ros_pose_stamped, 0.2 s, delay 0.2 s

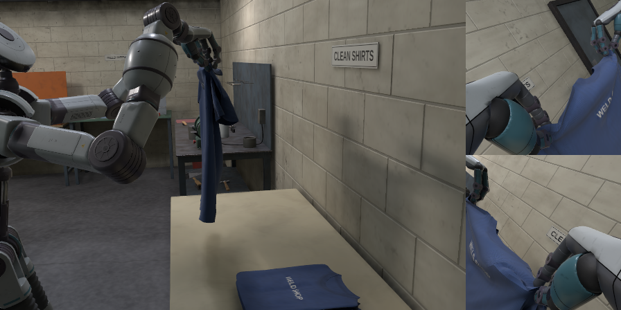R 679 -251 751, 43 23 -87, 77 40 49, 0, tips 20 48 153, 31 66 156, 5 64 154. L 760 124 758, 27 -42 -87, -47 73 -50, 0, tips 23 -52 151, 31 -69 156, 6 -63 153. Base. Camera 233 -1720 774, 33 92 -22, 94 -34 -3
right_pose: {position: {x: 0.6792, y: -0.2509, z: 0.7512}, orientation: {x: 0.503, y: 0.826, z: 0.220, w: 0.129}}
right_gripper: {position: 0.0000}
right_thumb: {thumb_x: 0.0204, thumb_y: 0.0477, thumb_z: 0.1534}
right_index: {index_x: 0.0309, index_y: 0.0662, index_z: 0.1555}
right_middle: {middle_x: 0.0048, middle_y: 0.0639, middle_z: 0.1540}
left_pose: {position: {x: 0.7599, y: 0.1241, z: 0.7585}, orientation: {x: -0.274, y: 0.926, z: -0.247, w: 0.074}}
left_gripper: {position: 0.0000}
left_thumb: {thumb_x: 0.0225, thumb_y: -0.0515, thumb_z: 0.1514}
left_index: {index_x: 0.0306, index_y: -0.0695, index_z: 0.1557}
left_middle: {middle_x: 0.0063, middle_y: -0.0632, middle_z: 0.1527}
base: {forward: 0.0000, left: 0.0000, turn_left: 0.000}

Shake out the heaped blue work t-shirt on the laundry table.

right_pose: {position: {x: 0.6588, y: -0.2464, z: 0.7244}, orientation: {x: 0.502, y: 0.826, z: 0.221, w: 0.129}}
right_thumb: {thumb_x: 0.0257, thumb_y: 0.0832, thumb_z: 0.1373}
right_index: {index_x: 0.0283, index_y: 0.0408, index_z: 0.1434}
right_middle: {middle_x: 0.0063, middle_y: 0.0538, middle_z: 0.1488}
left_pose: {position: {x: 0.7389, y: 0.1292, z: 0.7312}, orientation: {x: -0.273, y: 0.926, z: -0.250, w: 0.074}}
left_thumb: {thumb_x: 0.0255, thumb_y: -0.0799, thumb_z: 0.1381}
left_index: {index_x: 0.0284, index_y: -0.0434, index_z: 0.1434}
left_middle: {middle_x: 0.0068, middle_y: -0.0551, middle_z: 0.1484}
base: {forward: -0.0003, left: 0.0001, turn_left: 0.000}
